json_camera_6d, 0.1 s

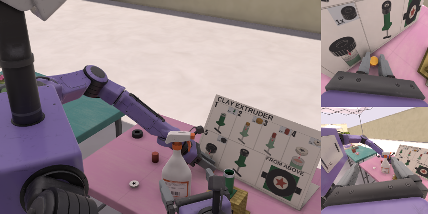R 56 160 782, -26 -39 88, 96 -20 20, 94. L 191 221 1389, 78 56 29, -1 47 -88, 27. Base. Camera 875, 0 -88 -47
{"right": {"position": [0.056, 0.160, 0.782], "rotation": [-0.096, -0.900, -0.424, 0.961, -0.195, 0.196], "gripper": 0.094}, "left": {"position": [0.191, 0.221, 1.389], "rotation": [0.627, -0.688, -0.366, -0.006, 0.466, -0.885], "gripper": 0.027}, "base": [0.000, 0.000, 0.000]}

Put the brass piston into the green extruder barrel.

{"right": {"position": [0.056, 0.160, 0.782], "rotation": [-0.096, -0.900, -0.424, 0.961, -0.195, 0.196], "gripper": 0.094}, "left": {"position": [0.191, 0.213, 1.384], "rotation": [0.627, -0.687, -0.366, -0.006, 0.466, -0.885], "gripper": 0.000}, "base": [0.000, 0.000, 0.000]}
